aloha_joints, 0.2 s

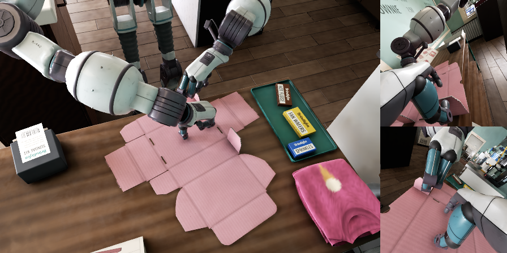R joints 66 36 -74 84 95 -60 -61, 651 -54 23, 1 1 -100, -10 99 1, 46, tips 22 12 153, 21 102 155, 8 54 91. L joints 33 32 -41 114 54 -59 -19, 542 -23 69, 9 -19 -98, -39 90 -21, 26, tips 25 -26 135, 25 -89 135, 9 -54 93. Torso joints 550. Base. Camera 1097 -327 835, -48 26 -84, 42 91 4
[0.575, 0.556, -0.724, 1.991, 0.950, -1.033, -0.335, 0.22, 0.025, -0.026, 0.135, 0.025, -0.089, 0.135, 0.009, -0.054, 0.093, 1.160, 0.623, -1.290, 1.470, 1.661, -1.040, -1.056, 0.39, 0.022, 0.012, 0.153, 0.021, 0.102, 0.155, 0.008, 0.054, 0.091, 0.550, 0.000, 0.000, 0.000]

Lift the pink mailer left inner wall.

[0.540, 0.612, -0.666, 2.051, 0.918, -1.039, -0.243, 0.21, 0.025, -0.027, 0.133, 0.025, -0.090, 0.135, 0.009, -0.055, 0.093, 1.153, 0.616, -1.298, 1.453, 1.650, -1.034, -1.064, 0.39, 0.021, 0.012, 0.153, 0.021, 0.104, 0.155, 0.008, 0.054, 0.091, 0.549, 0.000, 0.000, 0.000]
